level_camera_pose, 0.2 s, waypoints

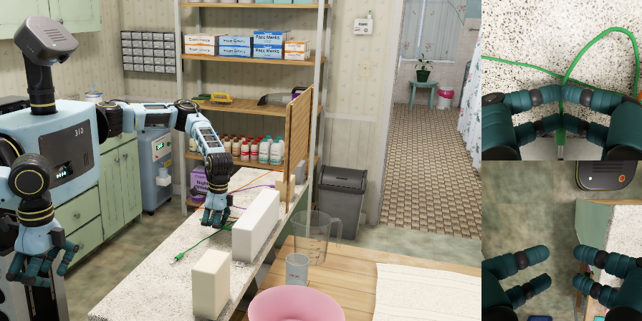R -368 511 745, 0 100 0, 33 0 94, 22, tips 19 -20 109, 19 19 109, -19 19 109, -19 -19 109. L -73 672 1274, -7 100 2, 32 0 95, 0, tips 19 5 109, 19 -6 109, -19 -7 108, -19 6 108. Base. Camera 1563, 0 33 94, 100 -1 0
R408628436500600500533500594022t500500500i500500500m500500500r500500500 L482668568493600502532500595000t500500500i500500500m500500500r500500500 B500500500

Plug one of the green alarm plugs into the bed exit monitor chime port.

R408628436500600500533500594023 L484668568493600502532500595000t500493494i500510491m500509493r500491493
